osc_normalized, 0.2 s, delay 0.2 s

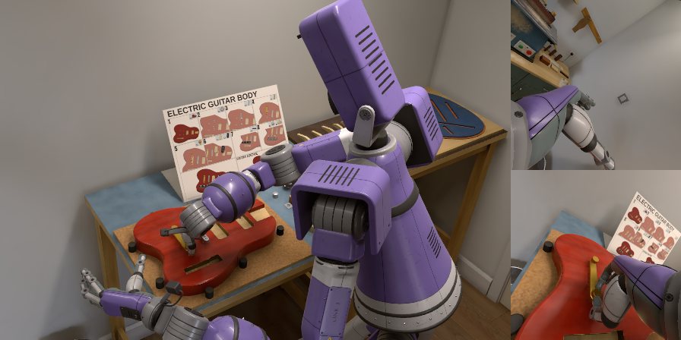R 472 91 65, 0 -1 -100, 62 -79 1, 5, tips 14 33 107, 18 60 109, 7 45 63, -10 43 56. L 430 432 309, 72 -70 0, -69 -71 12, 96, tips 15 12 123, 21 -106 124, 4 -106 125, -13 -107 122. Base. Camera -185 1080 1181, 35 -74 -58, -89 -46 5

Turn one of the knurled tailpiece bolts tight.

[0.000, 0.000, 0.000, 0.000, 0.000, 0.000, 0.74, -0.005, -0.016, 0.005, -0.006, 0.020, -0.001, 0.000, 0.000, 0.000, 0.000, 0.000, 0.000, 0.000, 0.000, 0.000, 0.000, 0.000, 0.000, -1.00, 0.000, 0.000, 0.000, 0.000, 0.000, 0.000, 0.000, 0.000, 0.000, 0.000, 0.000, 0.000, 0.000, 0.000, 0.000]
